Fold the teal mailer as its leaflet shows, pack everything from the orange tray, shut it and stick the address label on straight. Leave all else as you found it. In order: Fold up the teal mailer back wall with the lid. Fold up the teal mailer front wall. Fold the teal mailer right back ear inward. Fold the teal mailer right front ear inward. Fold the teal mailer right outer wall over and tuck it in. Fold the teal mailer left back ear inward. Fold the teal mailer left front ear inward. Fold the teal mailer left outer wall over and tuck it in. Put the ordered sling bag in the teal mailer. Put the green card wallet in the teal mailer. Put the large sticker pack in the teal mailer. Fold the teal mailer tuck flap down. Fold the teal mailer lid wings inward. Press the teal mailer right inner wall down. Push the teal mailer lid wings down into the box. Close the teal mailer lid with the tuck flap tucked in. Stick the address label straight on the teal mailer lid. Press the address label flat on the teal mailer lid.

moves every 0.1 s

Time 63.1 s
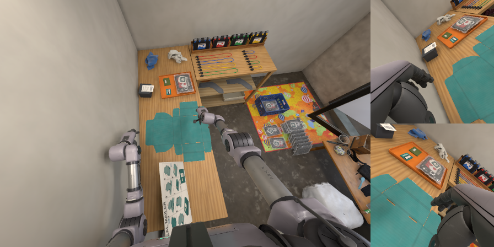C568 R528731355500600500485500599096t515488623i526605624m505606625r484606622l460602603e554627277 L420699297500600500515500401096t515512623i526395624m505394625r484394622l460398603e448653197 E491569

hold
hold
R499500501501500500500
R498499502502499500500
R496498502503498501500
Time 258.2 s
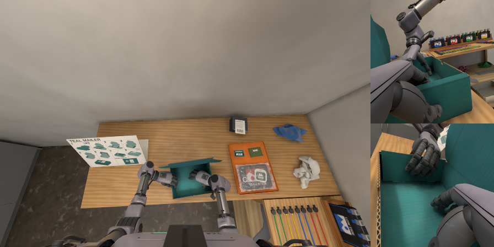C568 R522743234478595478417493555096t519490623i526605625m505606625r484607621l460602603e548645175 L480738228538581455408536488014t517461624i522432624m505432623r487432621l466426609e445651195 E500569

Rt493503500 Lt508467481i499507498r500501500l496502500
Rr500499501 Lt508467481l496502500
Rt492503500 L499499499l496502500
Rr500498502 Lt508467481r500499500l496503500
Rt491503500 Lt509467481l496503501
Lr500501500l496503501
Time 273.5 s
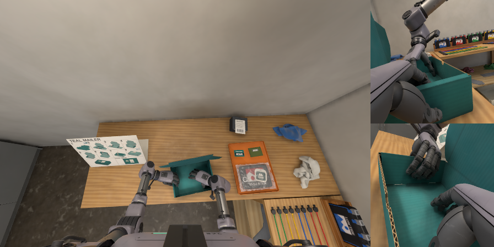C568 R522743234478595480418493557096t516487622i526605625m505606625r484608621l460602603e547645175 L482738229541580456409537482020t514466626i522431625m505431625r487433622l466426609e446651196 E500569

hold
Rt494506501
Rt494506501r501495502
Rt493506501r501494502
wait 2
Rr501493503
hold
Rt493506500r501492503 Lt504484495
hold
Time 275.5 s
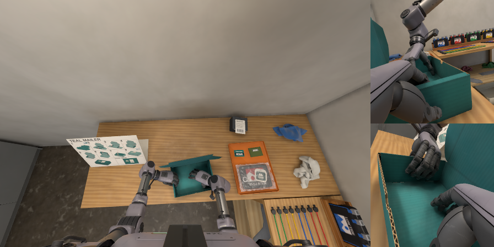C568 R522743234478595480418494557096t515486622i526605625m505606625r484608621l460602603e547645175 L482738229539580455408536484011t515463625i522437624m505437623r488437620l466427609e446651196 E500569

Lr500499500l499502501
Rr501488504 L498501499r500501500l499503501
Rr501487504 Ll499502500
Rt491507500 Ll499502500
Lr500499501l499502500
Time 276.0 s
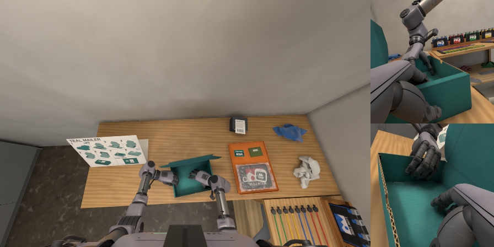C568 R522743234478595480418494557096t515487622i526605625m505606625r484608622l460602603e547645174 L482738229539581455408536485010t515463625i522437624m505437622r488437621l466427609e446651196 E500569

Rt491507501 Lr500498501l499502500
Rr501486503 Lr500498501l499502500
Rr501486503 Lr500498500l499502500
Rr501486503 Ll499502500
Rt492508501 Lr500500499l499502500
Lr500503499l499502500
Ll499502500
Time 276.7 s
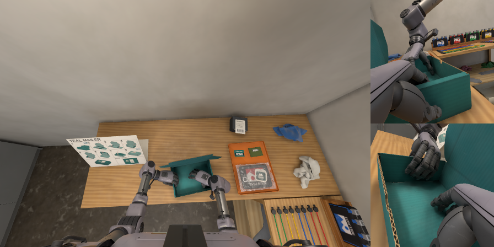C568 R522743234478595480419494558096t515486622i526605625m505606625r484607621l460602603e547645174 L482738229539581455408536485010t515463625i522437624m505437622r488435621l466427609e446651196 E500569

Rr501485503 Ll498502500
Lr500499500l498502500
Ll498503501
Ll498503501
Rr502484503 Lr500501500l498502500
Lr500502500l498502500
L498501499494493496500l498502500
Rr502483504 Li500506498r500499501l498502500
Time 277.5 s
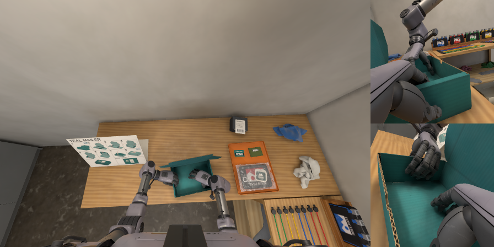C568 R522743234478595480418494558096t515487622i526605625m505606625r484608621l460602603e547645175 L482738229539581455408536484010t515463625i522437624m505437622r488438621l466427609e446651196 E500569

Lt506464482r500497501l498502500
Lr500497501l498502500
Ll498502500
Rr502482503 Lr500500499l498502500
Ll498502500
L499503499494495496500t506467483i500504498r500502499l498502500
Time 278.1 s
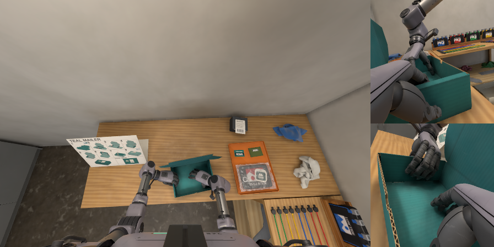C568 R522743235478595480418494558096t515487622i526605625m505606625r484608621l460602603e547645175 L482738229539581455408535484010t514463625i522437624m505437622r488435621l466427609e446651196 E500569

L500505499495498497500t506468485i500503499m500499501l498502501
Rr502482504 L501508499495499498500t505469485l498502501
L501509498t503472487i500505499
L502511498
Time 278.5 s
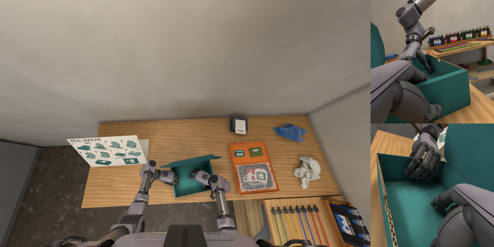C568 R522743235478596480419493558096t514487622i526605625m505606625r484606622l460602603e548645175 L481740229536582456407535489008t517460624i522437624m505436623r488437620l466427609e448651197 E500569

L502513497t502474488
L502515497
Rt494506500 L502516496t500476489
R502500500500500500500 L502500500500500499500i500504498m500499500
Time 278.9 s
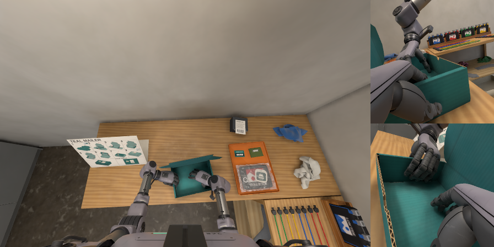C568 R522743235478596480418493557096t514487622i526605625m505606625r484605622l460602603e547645174 L481741229535584458406534491006t519458624i522437624m505436623r488437620l466427609e448651197 E500569

Rr501485503
Rt499503501r501491501 Lt500479490i499510497m500501500
Rt504499501 Ll500501500
Rt505499501r500497501
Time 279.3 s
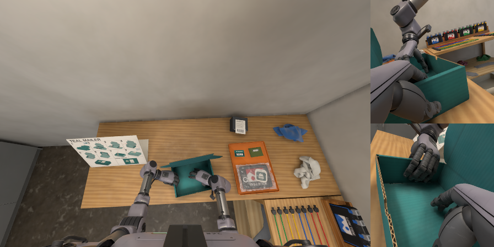C568 R522742236478596481418493557096t509492623i526605625m505606625r485594624l460602603e547645174 L482740230534585459406534493005t518455623i522434624m505436623r488437620l467428609e449651196 E500569

Rt506500501r500499500
Rt504499500r500501500
Rt502497500r500505499 Ll500501500
Ll500501500
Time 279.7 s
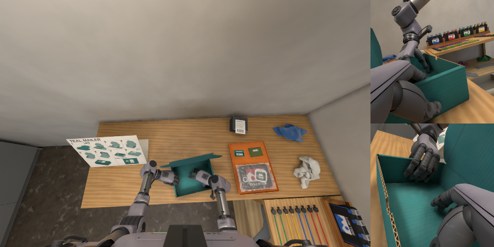C568 R523743236478596481419492558096t515490623i526605625m505606625r485597624l460602603e548645174 L482740230534584459406534492005t518455623i522434624m505437623r488437620l467428609e448651196 E500569

Rt501498499r499506499
Rt501499499r499506499
R499502499r499507498
Ll499501500
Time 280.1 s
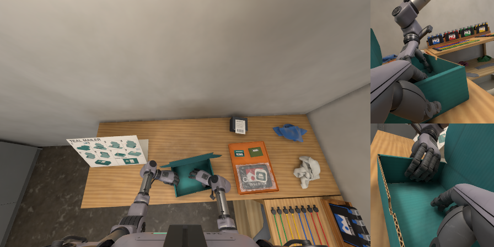C568 R522743235478596480418493557096t515487622i526605625m505606625r484605622l460602603e547645174 L482740230535584459406534492005t518455623i522434624m505436623r488437620l467428609e448651196 E500569

Rt501502501r500502499
Rt501503501
Rt501504501
hold
Rt500504501
hold
Rt500502500
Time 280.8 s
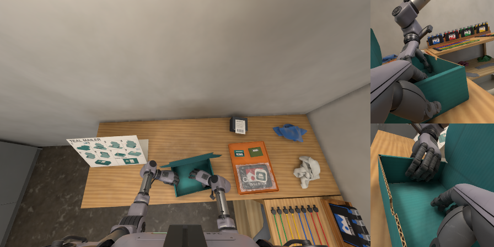C568 R522743235478596480418494557096t516490623i526605625m505606625r484607621l460602603e547645174 L482740230535584459406534492005t518455623i522434624m505436623r488437620l467428609e448651196 E500569

Lt502480491l499501500
Ll499501500
Ll499501500
Ll499501500
Ll499501500
Ll499501500
Rt499502500 Ll499501500
Ll499501500
Rt499502501 Ll499501500
Ll499501500
Ll498501500
Ll498501500
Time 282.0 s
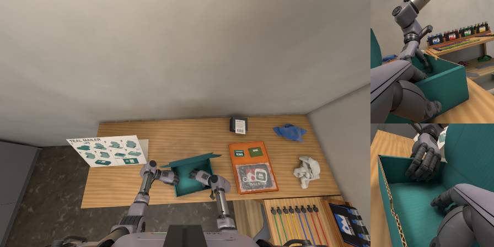C568 R522743235478596480418494557096t515491623i526605625m505606625r484607621l460602603e547645174 L482740230535584459406534492005t519455623i522434624m505436624r488437620l467429609e448651197 E500569

Rt500501500 Ll498501500
Ll498501500
Rt500502500 Li499511497l498501500
Rt500501500 Ll498501500
Ll498501500
Lt502479490l498501500
Ll498501500
Ll498501500
Lt502481491i499509497l498501500
L499502497t502485493i499506498m500499500l498500500
L499505497t501488495i499505499m500498501l498500500
L499507497t501490496m500498501r500499501l498500500
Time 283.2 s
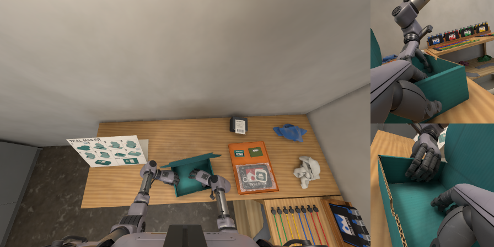C568 R522743235478596480418494557096t515490623i526605625m505606625r484607621l460602603e547645174 L482740230535584459407535492005t520455623i522434624m505436624r488437620l467429609e448651197 E500569

L499510496t500491497m500498501l498500500
L500512496t497491496i500503499l500501500
L500514495t496492497i500502499m500499500r500501500
L500517495t495493497
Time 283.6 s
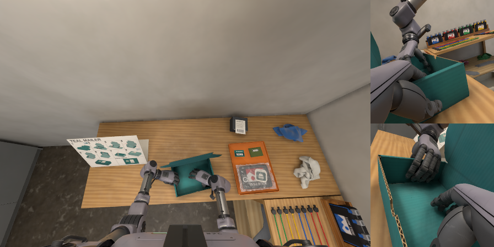C568 R522743235478596480418494557096t515490623i526605625m505606625r484607621l460602603e547645175 L482741231535586462407535494006t521454623i522433625m505434625r488436621l467428609e448651197 E500569

Rt501502501 L500519495t495494498m500499500
R501500500500500500500 L501500500500500500500
L501500501t496494498r500499500
Li500503500
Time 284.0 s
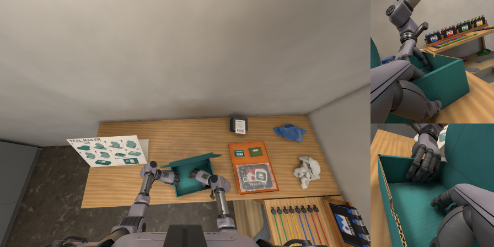C568 R523743235479596480418494557096t516491623i526605625m505606625r484607621l460602603e547645175 L481742231532589467406534497007t519455623i522432624m505433625r488436621l467429609e449651195 E500569

hold
hold
hold
Lt499493497r500501500
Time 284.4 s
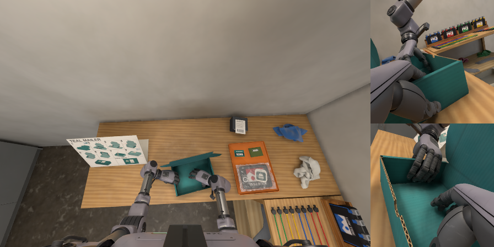C568 R523743235479596480418494557096t516492624i526605625m505606625r484607621l460602603e547645174 L482741232534587464406534496008t518455623i522432625m505433625r488436621l467429609e449651196 E500569

Lt500493497
Ll499500500
Ll499500500
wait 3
Lt501493498r500499500l499500500
Ll499500500
Lt501493497l499500500
Ll499500500
Lt501493497l498501500
Ll498501500
Ll498501500
Ll498500500
Ll498500500
Ll498500500
Lt501493497l498501500
Ll498501500
Ll498501500
Lt502493498l498501500
Ll498500500
Ll498500500
Lt500497499i500502500l499500500
Lt499500500i500499500
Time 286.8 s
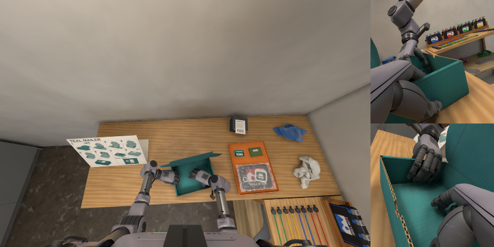C568 R523743235479596480418494557096t516492624i526605625m505606625r484607621l460602603e547645174 L482742232534587465406535496008t520455624i522432625m505433625r488436621l467428609e449651197 E500569

Lt500501500m500499500r500499500
Li500499500l500499500
Lt500501499i500499500m500498500r500498500l500498500
Lt500502499i500498500m500498500r500498500l499497500
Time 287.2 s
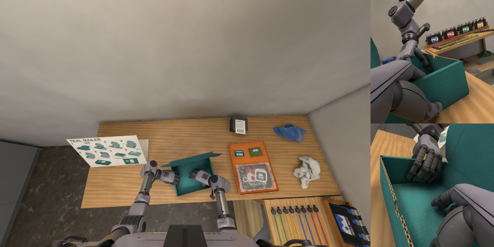C568 R523743235479596480418494557096t516492624i526605625m505606625r484607621l460602603e547645174 L482742232534587464406535496012t519457623i523430625m505431625r488434621l466427609e449651197 E500569

Lt500507500i501494500m500494500r500495500l499495500
Lt498515501i501491500m500491500r499492500l498492500
Lt497521501i501489500m500489500r499489500l497488500
Lt497520500i501489500m500489500r499489500l497484498
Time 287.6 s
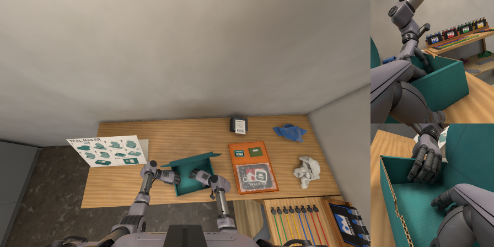C568 R523743235479596480418494557096t516492624i526605625m505606625r484607621l460602603e547645174 L482742232535587464407535495041t517475624i524419625m505420625r487424621l464414609e449651197 E500569

Lt498516500i501490500m500489500r499489500l497487497
Lt498513500i501490500m500489500r499489500l498491497
Lt499513500i501490500m500489500r499489500l499493497
Lt499518500i501492500m500489500r499489500l499494497
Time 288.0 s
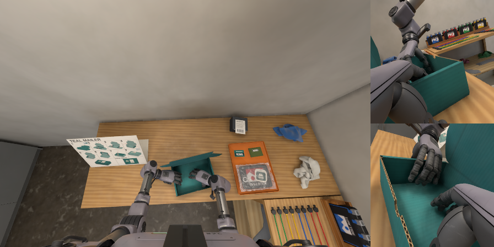C568 R523743235479596480418494557096t516492624i526605625m505606625r484607621l460602603e547645174 L482741232535587464407535495065t517486624i525405625m505406625r485409622l461401605e449651197 E500569

Lt498524499i501491500m500489500r499490500l499494496
Lt498528498i501493500m500490500r499491500l499495497
Lt497530495i500495499r499493500l500498499
Lt496534492i500497499r499494500
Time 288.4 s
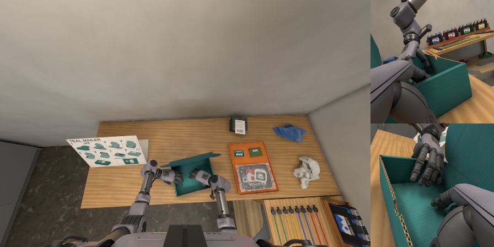C568 R523743235479596480418494557096t516492624i526605625m505606625r484607621l460602603e547645174 L483741232535586463407535495084t519495626i526397625m505394625r484398622l460396602e449651197 E500569

Lt495533490r500495500l500502501
Lt494530490
Lt492526490l500501501
hold
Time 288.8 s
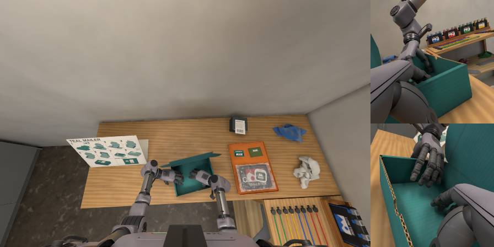C568 R523743235479596480418494557096t516492624i526605625m505606625r484607621l460602603e547645174 L483740232534587463406534494096t521508623i526397625m505394625r484394622l460397603e449651196 E500569

Lt490519492
Rt499500499 Lt489517493
Lt489515494
Rt499500500 Lt488513495
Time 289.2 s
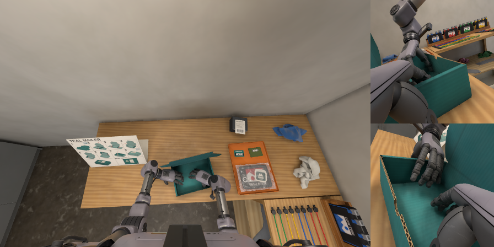C568 R523743235479596480418494557096t516492623i526605625m505606625r484607621l460602603e547645174 L483740232533587463406533494096t520510623i526397625m505394625r484394622l460398603e450651196 E500569

Lt488512495
Lt487511496
Lt487510495
Lt487510495
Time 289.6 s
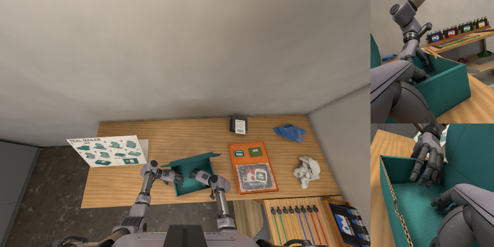C568 R523743235479596480418494557096t515491623i526605625m505606625r484607621l460602603e547645174 L482740232532587463406532494096t518508624i526396625m505394625r484394622l460398603e450651196 E500569

Lt486511495
Lt486510496
Rt500501500
hold
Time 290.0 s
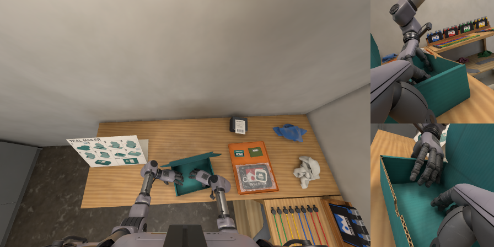C568 R523743235479596480418494557096t515492623i526605625m505606625r484607621l460602603e547645174 L483740232532587463406532494096t517507625i526396625m505394625r484394622l460398603e450651195 E500569

Rt501501500 Lt486511494
Lt485511494
Rt501500500 Lt485512493
Lt485513493
Lt485514492
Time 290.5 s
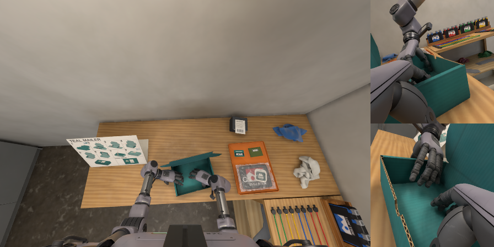C568 R523743235479596480418494557096t516492623i526605625m505606625r484607621l460602603e547645175 L483740232533587463406533493096t516508624i526396625m505394625r484394622l460398603e450651195 E500569

Lt485515492
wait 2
Lt485513493
Lt485511493
hold
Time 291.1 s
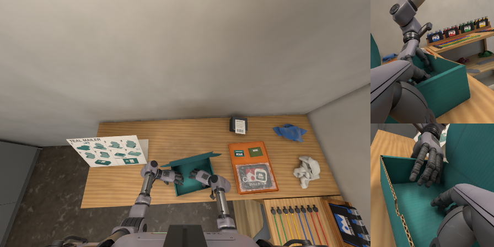C568 R523743235479596480418494557096t516492623i526605625m505606625r484607621l460602603e547645175 L483740232532587463406532493096t516509624i526396625m505394625r484394622l460398603e450651195 E500569

hold
hold
Lt486511494
hold
hold
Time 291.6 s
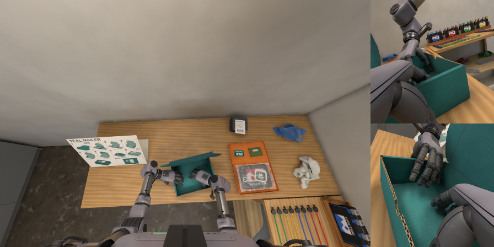C568 R523743235479596480418494557096t516492623i526605625m505606625r484607621l460602603e547645175 L483740232532587463406532493096t515508624i526396625m505394625r484394622l460398603e450651195 E500569

Lt486511494
hold
Rt499500500 Lt486511494
L496506498
L497506497501501496500
L497505497500499496500
L496504497499497496500t487510494
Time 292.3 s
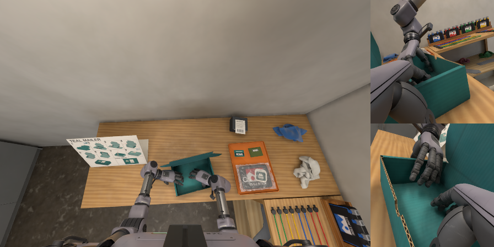C568 R523743235479596480418494557096t516492623i526605625m505606625r484607621l460602603e547645174 L483740231533587463406533492096t514509624i526396625m505394625r484394622l460398603e449651194 E500569

L497503498499497496500
L497503498499497497500
L498502497499496497500t492508495
L497501496498496497500t495507496
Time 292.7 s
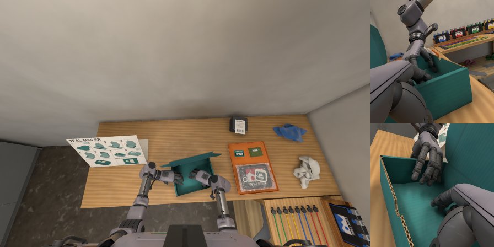C568 R523743235479596480418494557096t515491623i526605625m505606625r484607621l460602603e547645174 L483739232537585463407534485096t508513622i526396625m505394625r484394622l460398603e448651193 E500569

Rt500501500 L497500496498497497500t498505497
L498499496498496498500t500503499
L499498496497496498500t502501500
Rt500499500 L500497497497496498500t507497503
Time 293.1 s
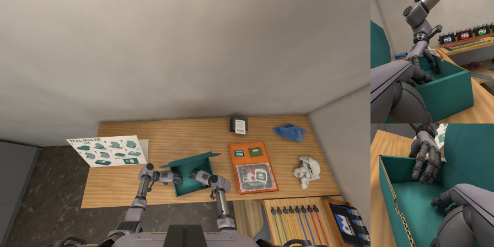C568 R523743235479596480418494557096t515493623i526605625m505606625r484607621l460602603e547645174 L483739231541583463409536478096t506517619i526396625m505394625r484394622l460398603e446651192 E500569

Rt500496500 L500497499498495499500t508496503
Rt500496500 Lt506496502
Rt500498500 Lt503498501
Rt500498499 L500500500
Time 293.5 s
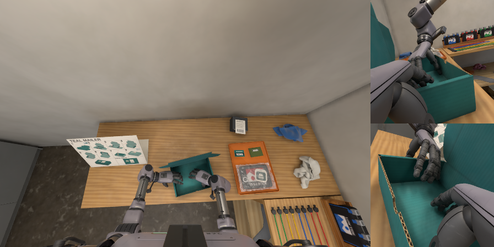C568 R523743235479596480418494557096t515489623i526605625m505606625r484607621l460602603e547645174 L483738231544582463410536474096t514513623i526396625m505394625r484394622l460398603e445650190 E500569

Rt500499500
Rt500499500
hold
hold
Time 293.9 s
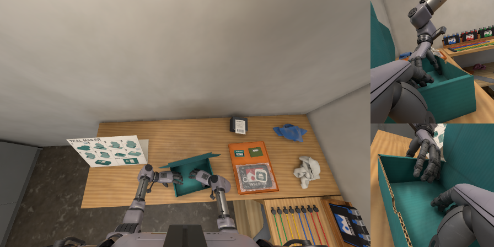C568 R523743235479596480418494557096t515488623i526605625m505606625r484607621l460602603e547645174 L483738230544582463411536474096t515512623i526396625m505394625r484394622l460398603e445650190 E500569

L500496498502499502500
L501490497505497504500
L501485495507496506500
L501483496508496507500
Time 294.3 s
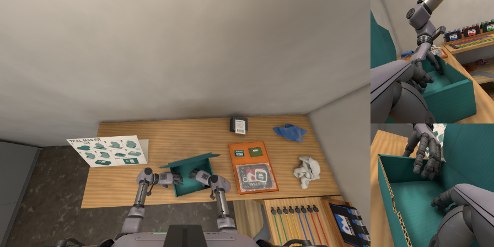C568 R523743235478596480418494557096t515488623i526605625m505606625r484607621l460602603e547645174 L483734230540586470409533473096t515512623i526396625m505394625r484394622l460398603e446648181 E500569

L501480496508496508500
L501477497507497509500
L501475498506498509500
L501478500504498507500
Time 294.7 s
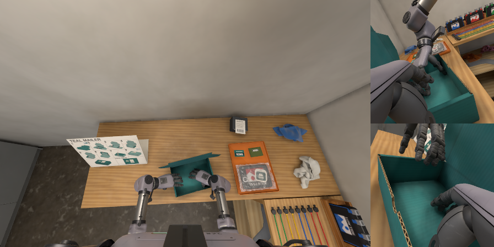C568 R523743235479596480418494557096t515488623i526605625m505606625r484607621l460602603e547645175 L482724229530594481407524471096t515512623i526396625m505394625r484394622l460398603e453642168 E500569

L501486500502499504500
hold
hold
hold
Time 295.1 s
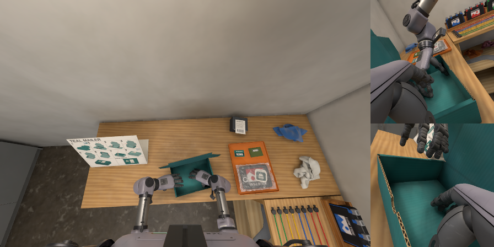C568 R523743235479596480418494557096t515488623i526605625m505606625r484607621l460602603e547645174 L483721229526595483407521471096t515512623i526396625m505394625r484394622l460398603e456640165 E500569

R500491503t500502500i500498500m500498500r500498500l500499501 L492496494500501498500t500498500i500502500m500503500r500502500l500501501
R502481506501500500500t500505501i499494501m500494500r501494500l501497502 L483491488499502496500t500495501i499505500m500506500r500505500l501504502
R509472509503500500500t500508501i499492500m500491500r501491500l501494503 L472486481498503494500t500492501i499507500m500509500r501508500l501506503
R520466513504499500500t500509501i499493499m500490500r501490500l502492504 L466482475498503492500t500491501i499508499m500510500r501510500l501507503
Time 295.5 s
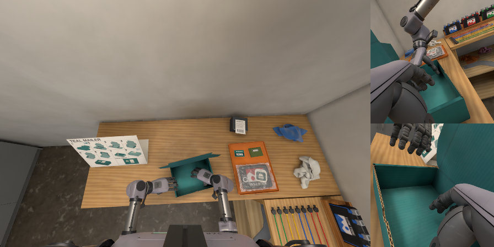C568 R526734238479596483418492557087t515495624i525595627m505598625r485599622l461597606e548644171 L474716223532593481407527474087t515505624i525404626m505402625r485401622l461403606e445639161 E500569

R527463515505499499500t500510500m500490500r501490500l502492503 L462480472497504491500t500490500i499509499m500510500r501510500l501506503
R531464515506500499500t500510500i500495499m500495500r500495500l502493503 L460480472497504491500t500490500i499510500m500510500r501510500l501506502
R536468514506500499500t500505500m500495500r500495500l501494502 L460480473497504491500t500490500i499510500m500511500r501510500l502507502
R541473513506501499500i500499500m500499500r500495500 L461479472497504491500t500489500i499510500m500511500r501511500l502509501
